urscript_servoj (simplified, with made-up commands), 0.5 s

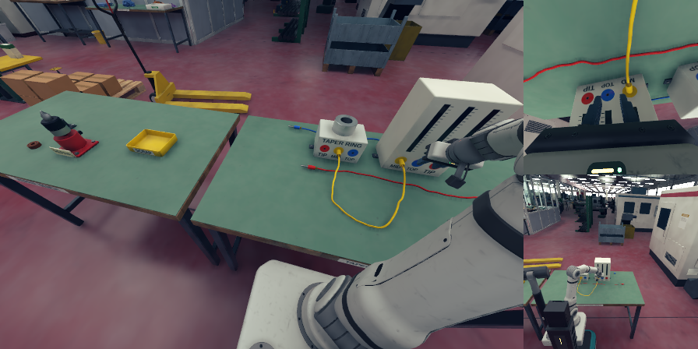R joints 35 8 114 29 30 -47, 534 -263 893, 55 -9 -83, 16 99 0, 32. Torso joints 280. Base. Camera -2 170 1308, 63 17 -76, 26 -97 0
servoj([0.6033, 0.1372, 1.9916, 0.4986, 0.5164, -0.8166])
rq_move(180)
set_torso([0.280])
set_base([0.000, 0.000, 0.0000])

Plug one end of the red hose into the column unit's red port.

servoj([0.6716, 0.1668, 1.9306, 0.1670, 0.4656, -0.2589])
set_base([0.000, 0.000, 0.0001])
